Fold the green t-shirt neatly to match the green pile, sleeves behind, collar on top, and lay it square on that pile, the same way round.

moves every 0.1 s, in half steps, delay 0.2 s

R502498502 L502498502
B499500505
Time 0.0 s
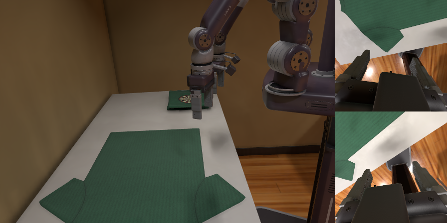C524 R548603521501600500546499589094e594493531 L524592441500600500547500588094e571485452

B497502516
B493503532
B490504547
B488505560
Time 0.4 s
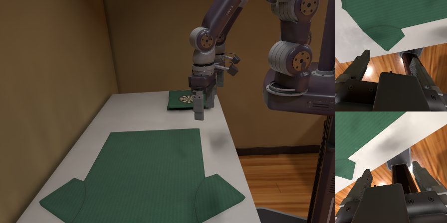C524 R547603519501600500543500590094e594493530 L525592438500600500544500590094e572485450

B486506568
B485507572
B485506571
B487506566
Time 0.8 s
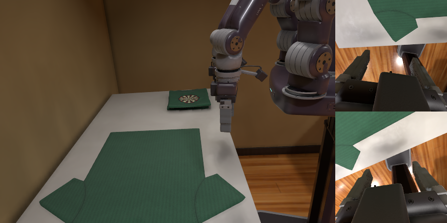C524 R548603498501600501527499596094e592493519 L541592415500600500527499596094e583485437

B489505556
B491504544
B494502529
B497501512
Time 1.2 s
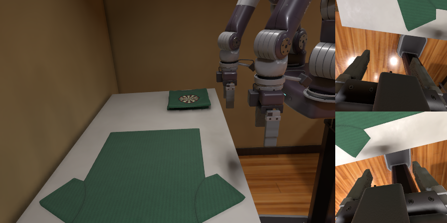C524 R552602481500600501510499599094e591493507 L558592397500600501511499599094e598485424

hold
hold
hold
hold
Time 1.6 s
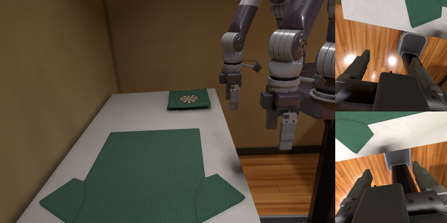C524 R554602475500600501505499600094e591493503 L565592392500600500506500600094e603485422

hold
hold
hold
hold
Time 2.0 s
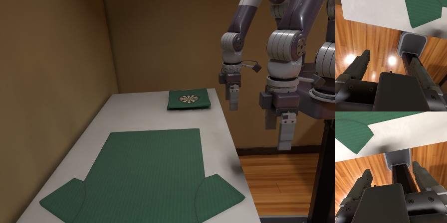C524 R553603475501600501505499600094e591493503 L564592392500600500506500600094e603485421

R497508515500494500497 L499508506500506500497
R493516526500486500493 L496520513500514500493
R488522533500480500500 L493528516500520500500
R485526538500478500497 L491530518500522500497
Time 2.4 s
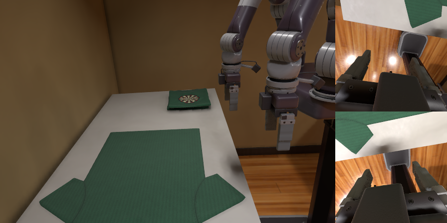C524 R553604477501600501502499600086e591493504 L564593393500600501509499600087e602485421

R484528542500478502500 L492532520500524500500
R485530546500476502496 L490536522500524502496
R483534548500472500500 L490540522500526502500
R481536551500470500497 L490542522498528500497
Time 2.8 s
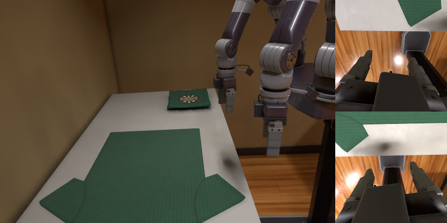C524 R549610485500600501486499599080e587495506 L562600396501600501525499597080e598488420

R480536553500470502500 L491544524498530500500
R479538557500470502496 L489546525500532502496
R479538559500468502500 L489546527500534502500
R479540559500466502497 L487548527500534502497
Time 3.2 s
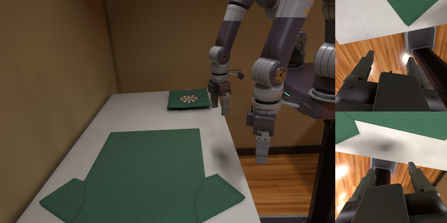C524 R545618495501600500465500594073e580499509 L559610401501600500545500589073e591492419

R479542559500466502500 L487550527500534500500
R477542560500466500496 L487550527500534500496
R475544562500466500500 L487550527500536502500
R476544564502464502497 L487552527500536502497
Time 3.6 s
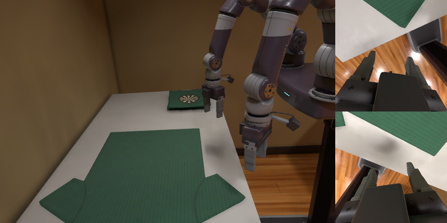C524 R541626506500600500446500584070e573505515 L557619405501600500563500577070e583499418

R477542562502464502500 L487550527500534502500
R477542562500464502496 L487550527500534502496
R477542560500466502500 L489550527500534502500
R477542560500466502497 L489550525500534500497
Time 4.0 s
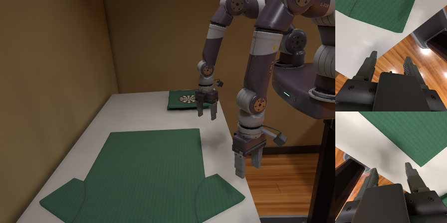C524 R536635519501600500426501567063e565513523 L553631411500600500581500558063e575508419

R477540558500468502500 L489548525500532500500
R478538555502468502496 L487546525500532502496
R480536553502468502500 L488544523500532502500
R481534551500470500497 L490542522498530502497
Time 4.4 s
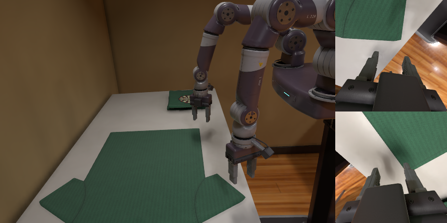C524 R530646533500600499410501544052e560522532 L550643416501600500594499534052e567517421

R483534548500472500500 L492540520500526502500
R483532546500474502496 L490536520500526502496
R484528542502476502500 L491534518500524500500
R485526538502478502497 L493532516500522500497
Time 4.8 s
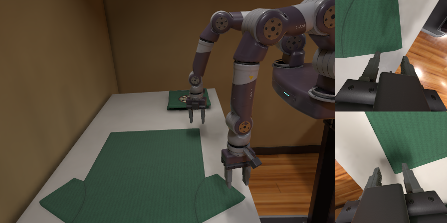C524 R526653543501600499403501524045e557531539 L548652421500600500599500513045e562526424

R488522533500480502500 L493528514500520502500
R491518528500484502500 L494522513500516502500
R495510517 L498512509500510500500
R499502506500498500500
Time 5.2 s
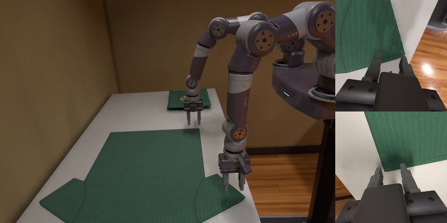C524 R523659551500600499400500508042e555538545 L545659424500600500600500497042e559533426

hold
R502498500
hold
hold
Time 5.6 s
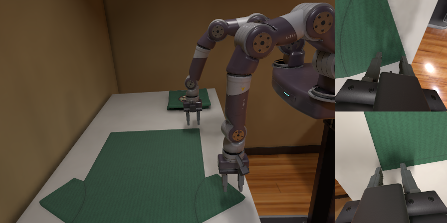C524 R523660552500600499400500506042e555540546 L545660425500600500600500494042e558534427

L502496500
R502496500
hold
hold
hold
